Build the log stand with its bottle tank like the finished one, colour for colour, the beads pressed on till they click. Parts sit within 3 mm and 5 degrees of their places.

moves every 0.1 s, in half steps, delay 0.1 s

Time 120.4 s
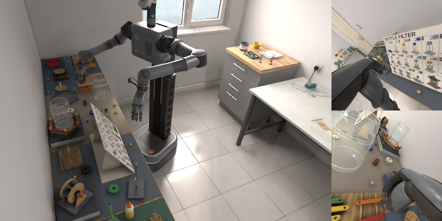C537 R344764683499600500486500401017t517530624i525563625m506564625r487540566e409699766 L470720529500600500516500599096t517513622i529394623m506393625r482393621e558651577

R582502524501462498500
R583502523499462497500
R584502521499462497500
R581508519501464498500
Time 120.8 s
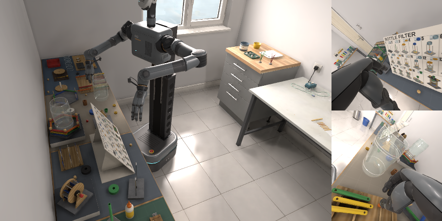C537 R362765688500600500514500401017t517530624i525563625m506564625r487540566e416694772 L470720529500600500516500599096t517513622i529394623m506393625r482393621e558651577

R574520519500466500500
R557534515500474500500
R532548509501484498500
R512550503
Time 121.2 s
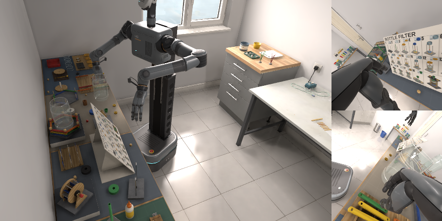C537 R378768692499600500538500408017t517530624i525563625m506564625r487540566e421690776 L470720529500600500516500599096t517513622i529394623m506393625r482393621e558651577

R503542499
R500528500
R500512500
R502502501
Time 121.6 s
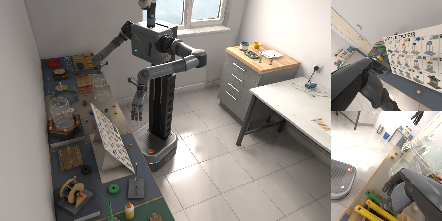C537 R380777693500600500541500409017t517530624i525563625m506564625r487540566e420693774 L469720529500600500516500599096t517513622i529394623m506393625r482393621e558651577

hold
hold
R499502497
R500504496
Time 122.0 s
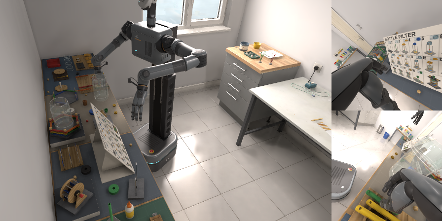C537 R380778693500600500541500409017t517530624i525563625m506564625r487540566e420694774 L470720529500600500516500599096t517513622i529394623m506393625r482393621e558651577

R500506496
R499508497
R499510497
R501512498
